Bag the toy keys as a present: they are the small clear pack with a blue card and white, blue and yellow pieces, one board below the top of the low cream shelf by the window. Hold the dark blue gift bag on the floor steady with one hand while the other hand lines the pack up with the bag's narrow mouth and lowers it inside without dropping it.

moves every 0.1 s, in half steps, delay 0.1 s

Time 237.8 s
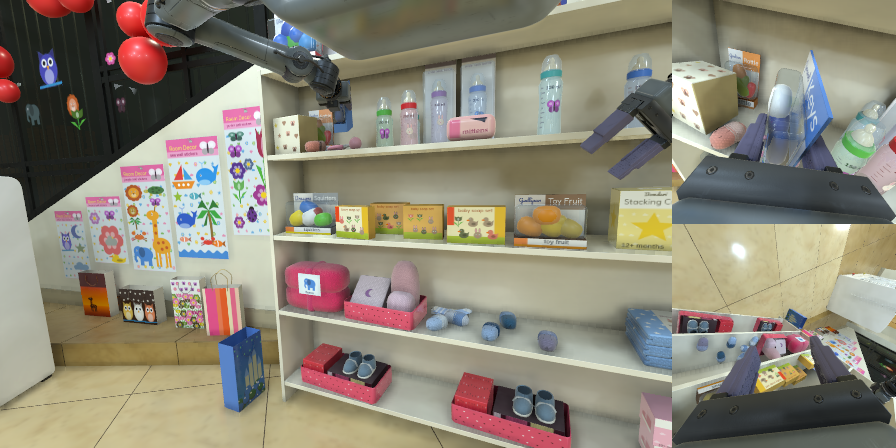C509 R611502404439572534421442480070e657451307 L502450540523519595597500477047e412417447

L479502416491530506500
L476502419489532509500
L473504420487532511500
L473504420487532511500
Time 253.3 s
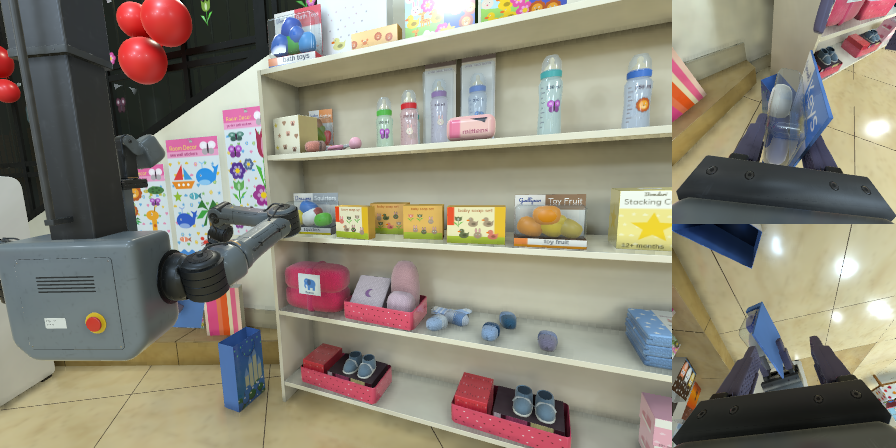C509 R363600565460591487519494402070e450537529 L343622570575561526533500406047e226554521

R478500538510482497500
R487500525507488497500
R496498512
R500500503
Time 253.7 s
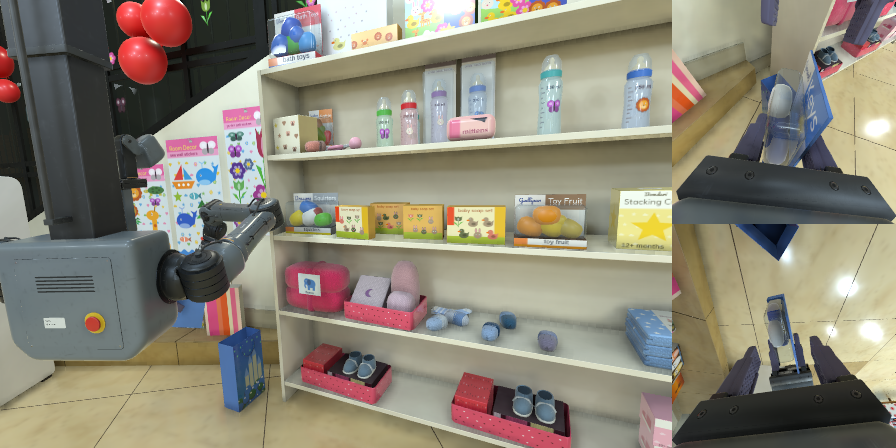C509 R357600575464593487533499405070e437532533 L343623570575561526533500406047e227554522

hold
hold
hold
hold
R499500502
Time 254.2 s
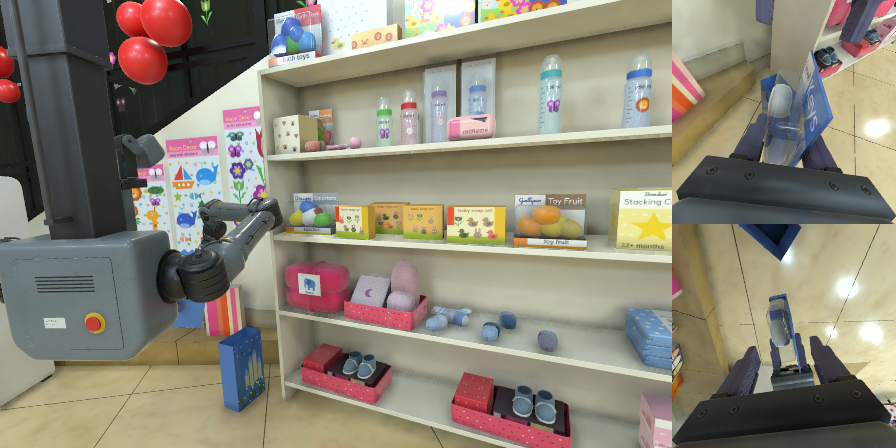C509 R357600575465593488533500405070e437532533 L343622570575561526533500406047e226554522

L499500502
hold
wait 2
R492510497501500498500
R486520495
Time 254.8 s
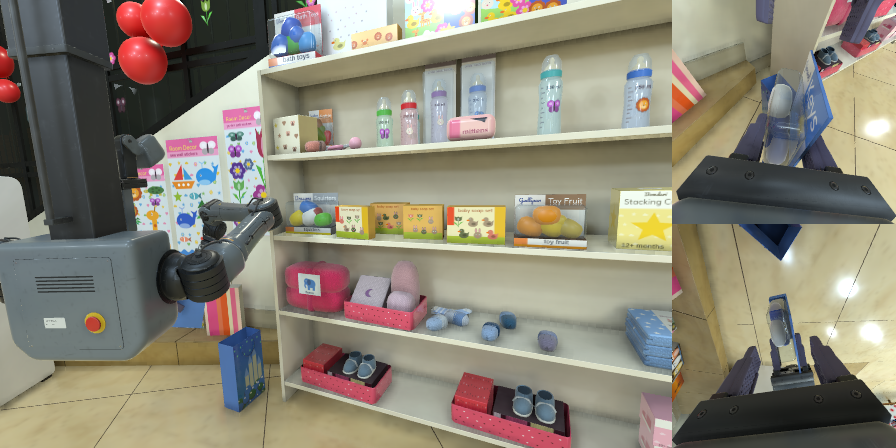C509 R357600575465593488533500405070e437532533 L343623571575561526533500406047e226554522

R482530494501500498500
R481538496501500498468 L497498500500500500507
R482542494
R485540494 L500498500
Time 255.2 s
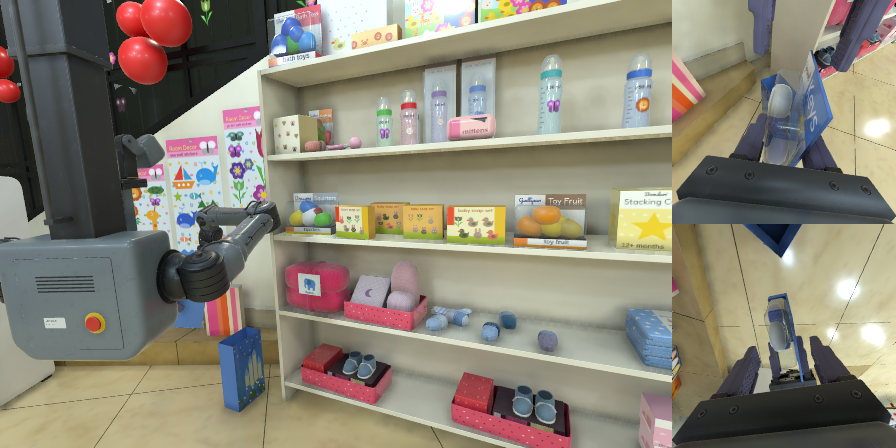C509 R354607574466593488533500405070e435536534 L343623571575561526533500406047e226554521

R489534495
R492522497
R495512497
R496506499
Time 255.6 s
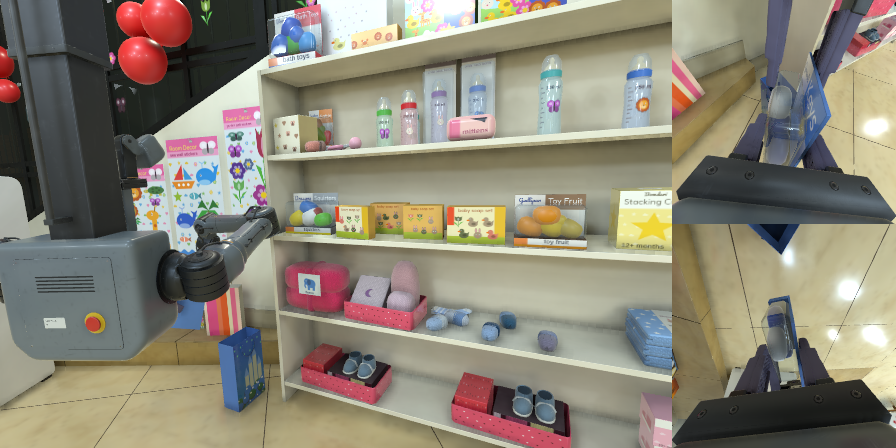C509 R351614573466593489532501405041e434540536 L342623570575561525533499405048e226554521

hold
R497502498500500500497
hold
R497500498497500500500
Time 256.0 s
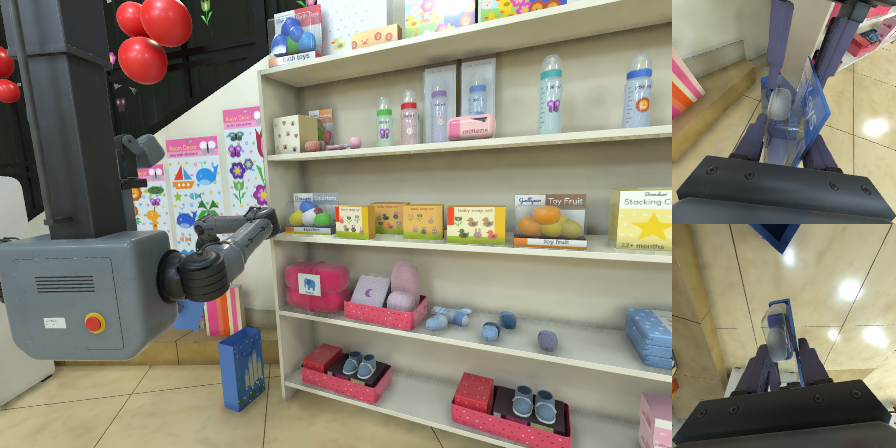C509 R351614573466593490533501405040e434540536 L342623570575561525533499406048e226554521

hold
hold
hold
hold
R497502498498500499520 L504496501503500500492
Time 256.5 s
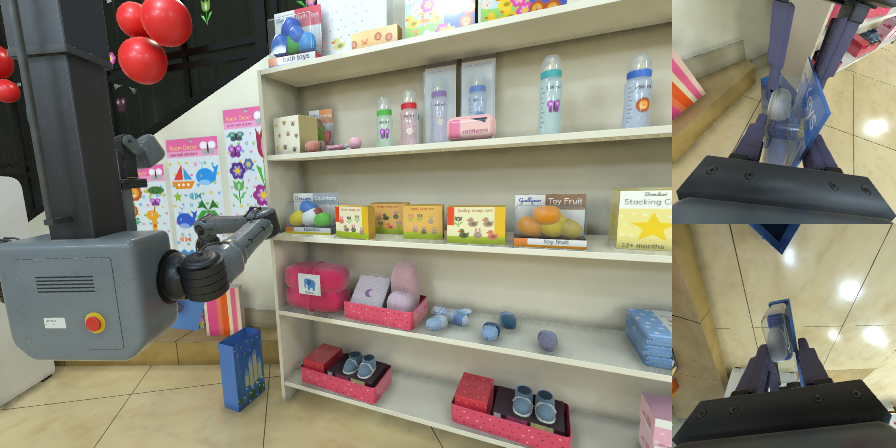C509 R351614573466593489533501405040e434540536 L342623570575561525533499406047e226554521

hold
hold
hold
L502498501502502501504
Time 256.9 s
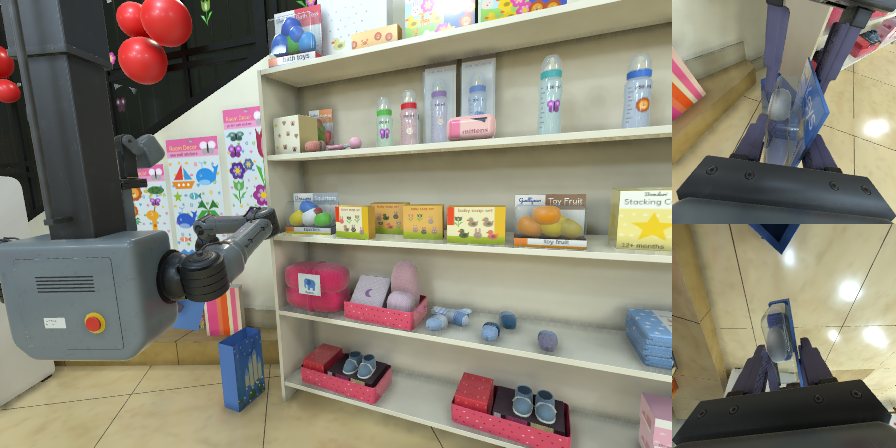C509 R351615573466594489533501406053e434540536 L342622570575561526533500406047e226554521

hold
hold
hold
R499502502498500503500
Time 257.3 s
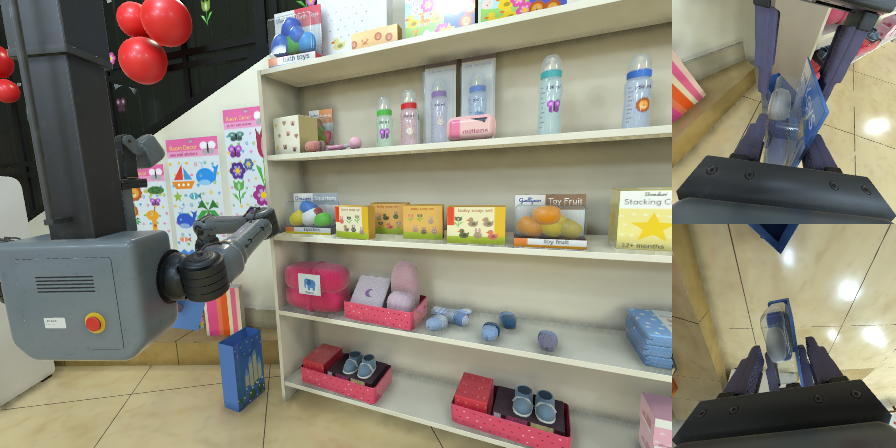C509 R351615573466593489533500405060e433540536 L343622570575561525532500405047e226554522

R499506502496498509500
R499510502495498511500
R497512500493498510500 L502500501
R497508500494498508500
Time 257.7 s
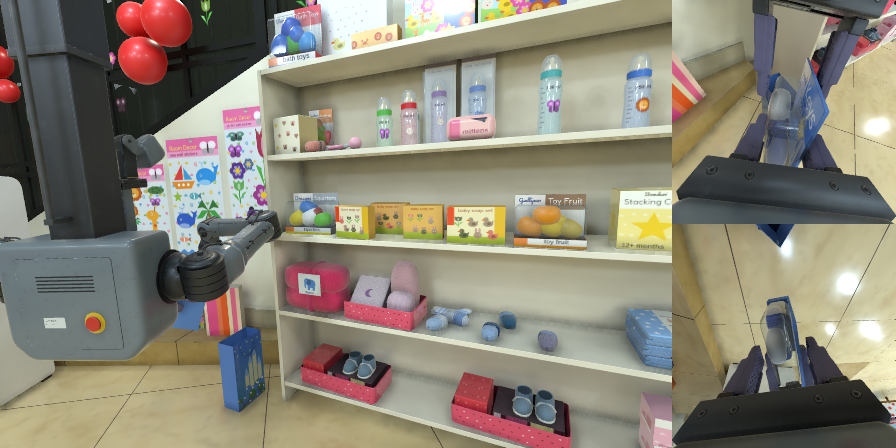C509 R350616573461591485534499406060e435543536 L343622570575561526532500405047e226554522

R499504502
hold
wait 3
R500500500500500500490
R502500501500500500482
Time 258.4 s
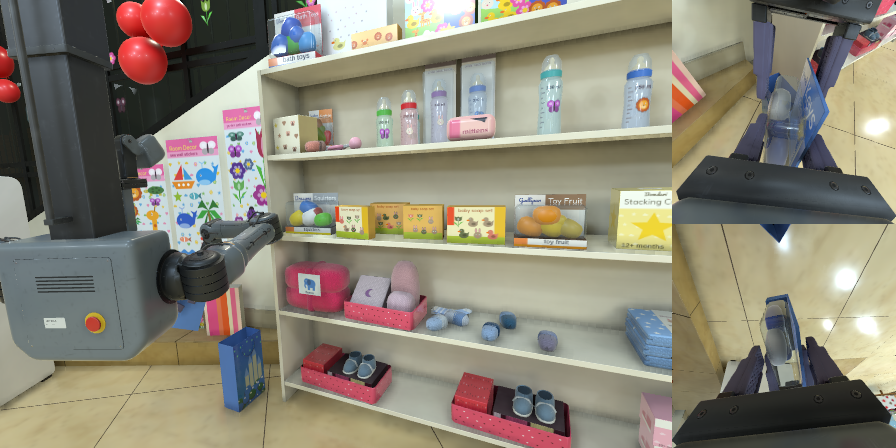C509 R350617573458589483534498406060e436545536 L343623571575561526532500405047e227554522

hold
hold
hold
hold
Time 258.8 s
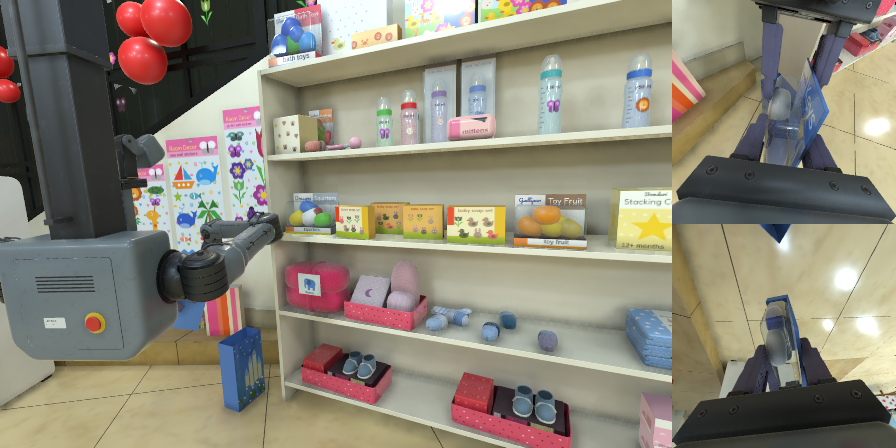C509 R350617573458589483534499406044e436545536 L343623571575561526533500405046e227554522

hold
R500500500500500500492 L500498500501500498508
hold
hold
L500500500
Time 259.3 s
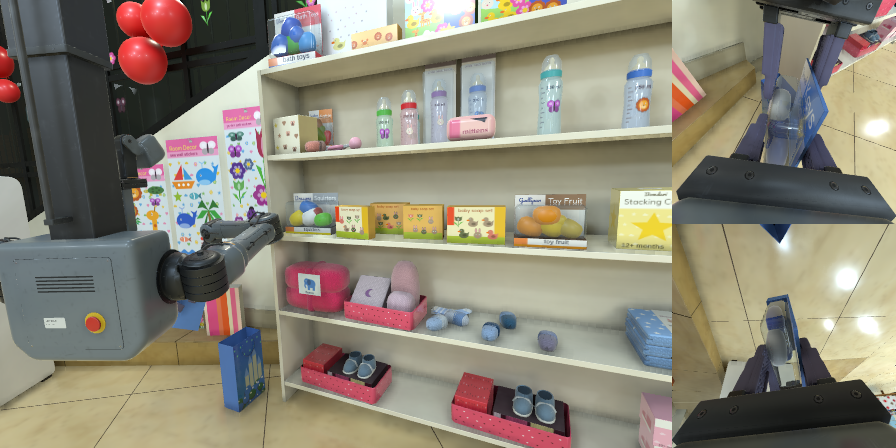C509 R350617573458589484534499406043e436545536 L343622571575561526533500406046e226554522

R500500500498500499504
hold
hold
hold
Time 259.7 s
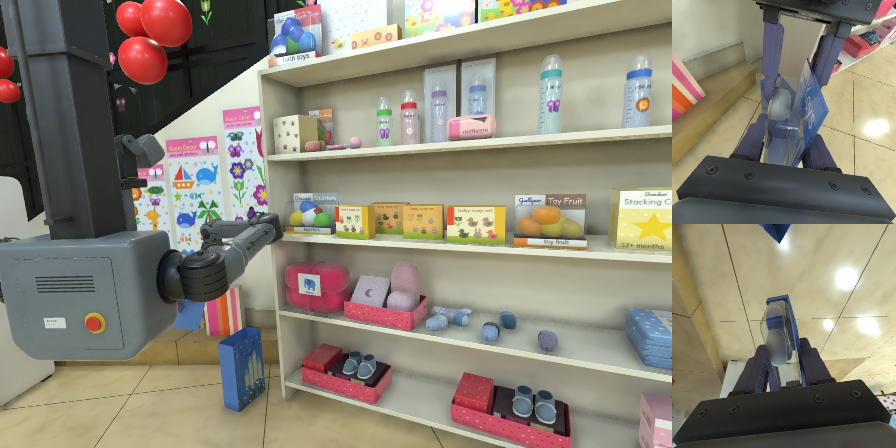C509 R350617573458589484534499406044e436545536 L343623571575561526533499406047e226554521

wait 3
L500500500502500501540
L500500500502500501540
L500500500502500501540
L500500500502500501540
L500500500500502500540
L500500500500502500540
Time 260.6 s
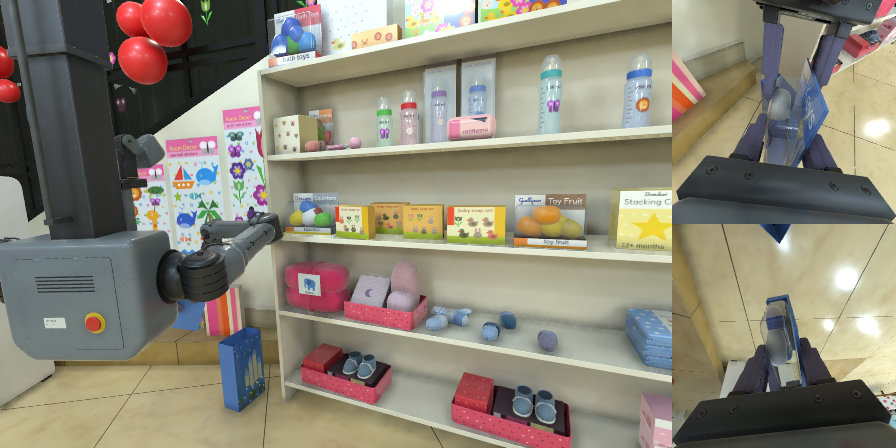C509 R350617573459590484534499406044e436545536 L343623570575561526533500406053e226554521

R500498500
hold
hold
hold
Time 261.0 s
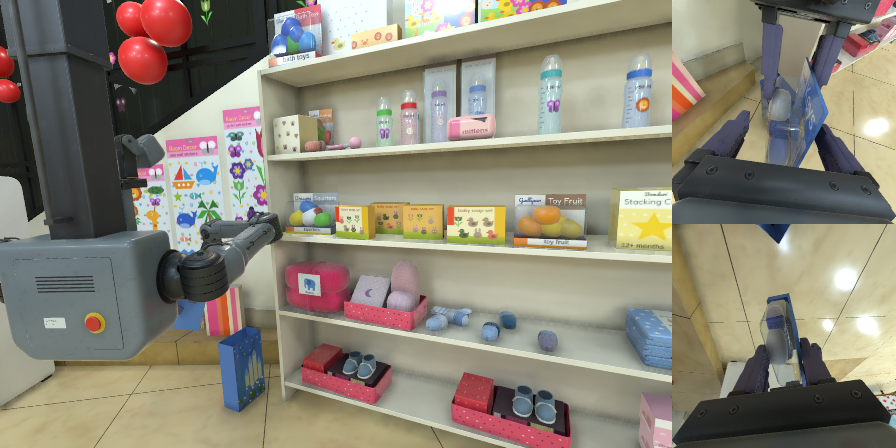C509 R350617573459590483534498406044e436545536 L343623570575561525532500405093e226554522

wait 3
L497498500
L494494498
L482486494
L471476489
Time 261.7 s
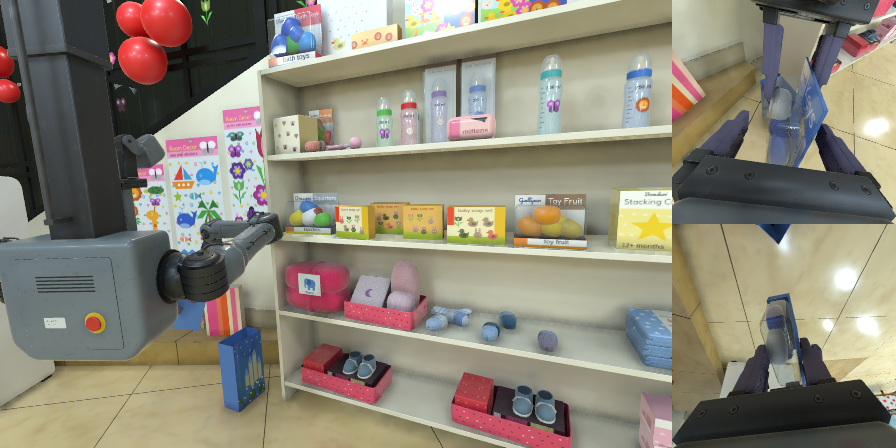C509 R350617573459590483534498406044e436545536 L342622570575561525532500405093e226554521

L462468485
L457468484500498500500
R506500502502496501500 L475484487500492500500
R514502505503492500500 L500506490500488500500
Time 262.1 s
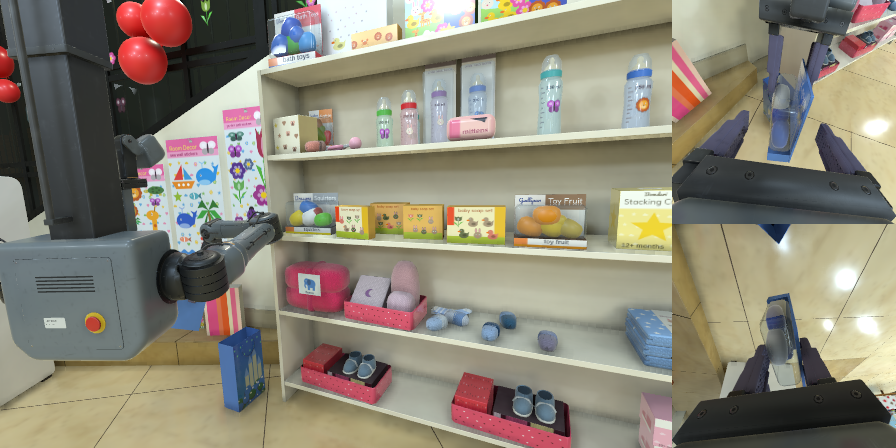C509 R350617573459590483534498406044e436545536 L334616567575561526533500406093e219553512

R526504511505486493500 L531534495500482500500
R538506515507480490500 L552556500500474500500
R548508519510476490500e491470496 L560568501501472498500
R554510521513472489500 L564570499501472498500
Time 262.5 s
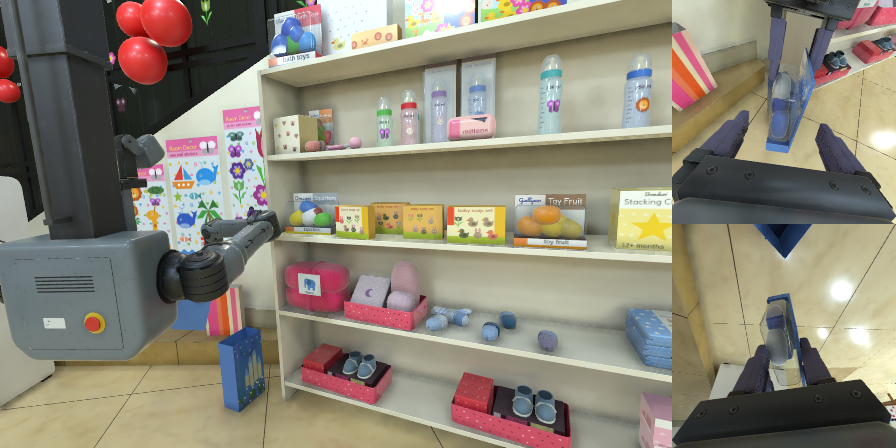C509 R356618575464592482544500410044e435542536 L339622566570561537546500411093e222556516

R558512522514470488500 L563572498501470498500e573546574
R558512522512468486500 L562570500501470498500
R558510522512468486500 L562570500501472498500
R559510524512468486500 L562572500500472500500
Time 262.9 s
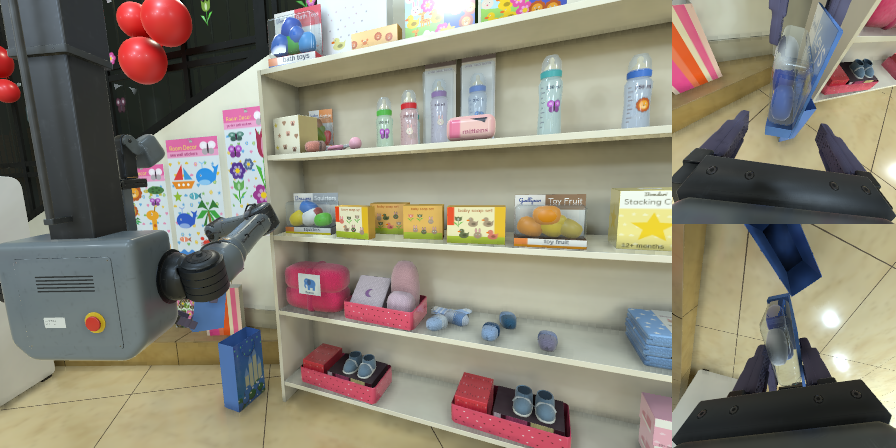C509 R368621580477596484564503423044e432536535 L353638566561560552564500424093e238566532

R559512524512470486500 L563572498500470500500
R557510523512470486500 L563570498503472500500
R552508520511472488500 L558566497503474500500
R542506517509478491500 L553560498501474498500
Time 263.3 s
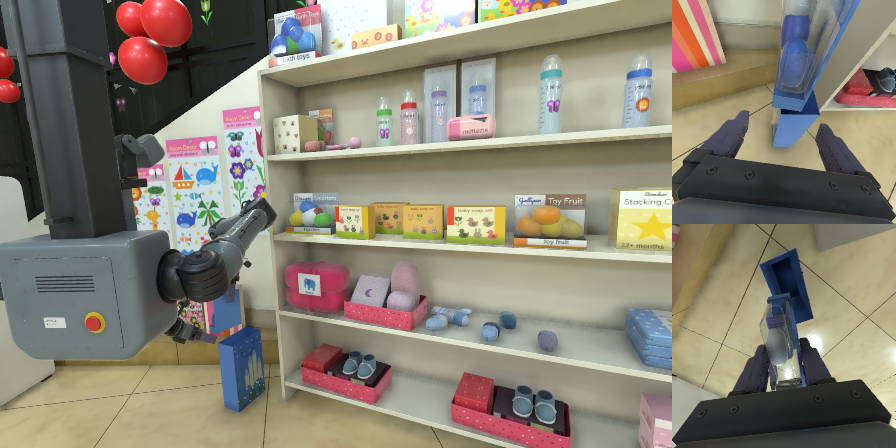C509 R381624585490599489580501441044e430532534 L367654566549559564580500439093e258583541

R528506512506484495500 L540546499501480498500
R519504508505490496500 L526530499500488500500
L510514500
R499500502500498500500
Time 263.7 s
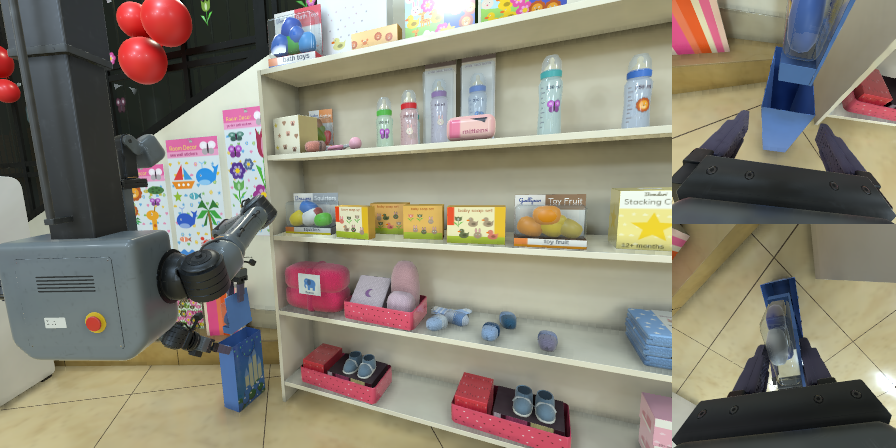C509 R388625588496600494588500452044e431531534 L376664565539559571588500452093e274594542

hold
hold
L505506506
R501500498 L510514514
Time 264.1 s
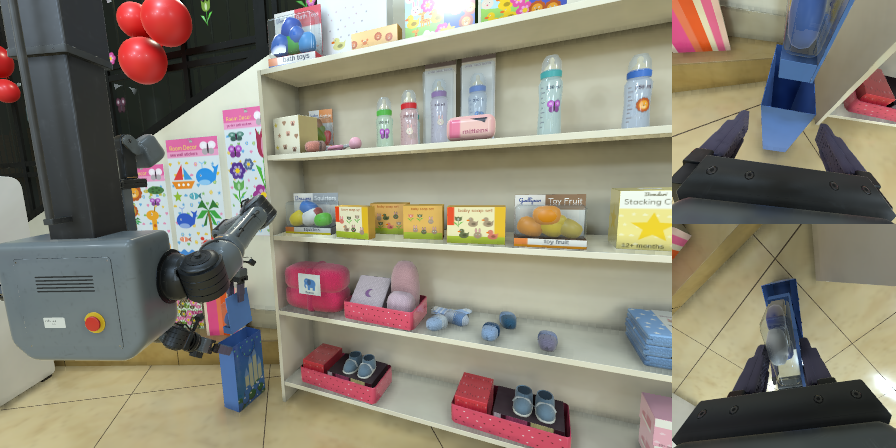C509 R388625588497600494588500453044e431531534 L376665565539559571588500453093e275594542

R501502498501500498500 L512520521
R500504500503500500500 L515524528
R498506499503500500500 L515524530
R498506499 L516524529
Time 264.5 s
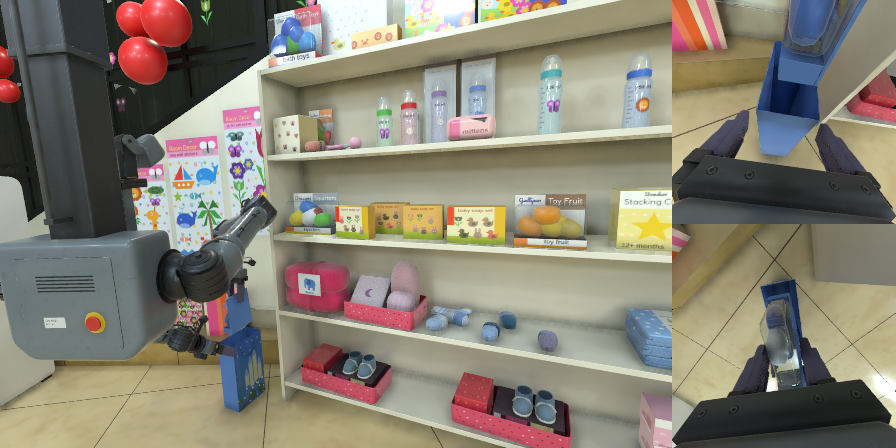C509 R388626588497600495588500453044e431531534 L379669570539559571588500452093e277596541

R498504499501500498500 L515524528
R500504500 L515522528500500500488
R500506500503500500500 L513518524
R498506499503500500500 L509516519
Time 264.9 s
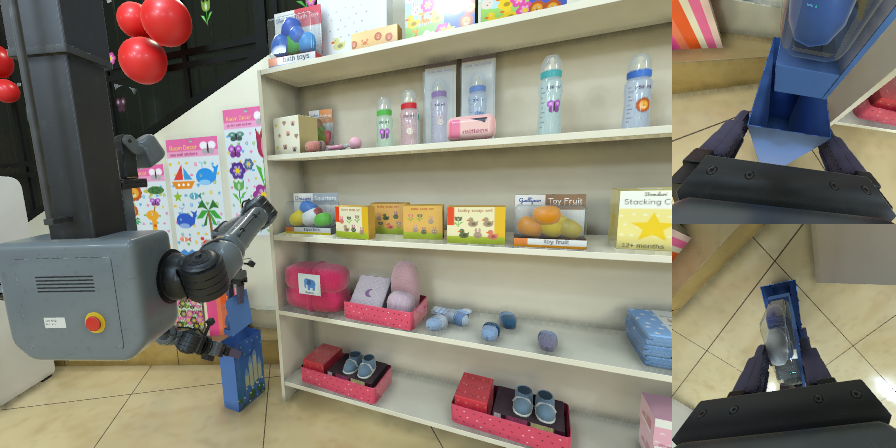C509 R388627588498600496588500453044e431531534 L382674576539559571588500452093e281599540

R498504499 L506510512
R498504499501500498500 L501506506
R498506499503500500500 L498506503
R498506499503500500500 L498506503500500500496
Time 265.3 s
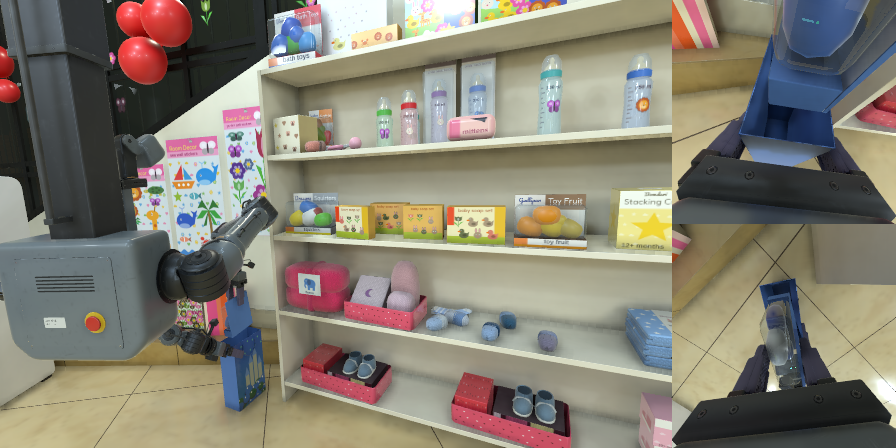C509 R388628587499600497588500453044e432532534 L384676578539559571588500452084e283600540

R500504500
R500506500501500498500
R500514500
R500522500
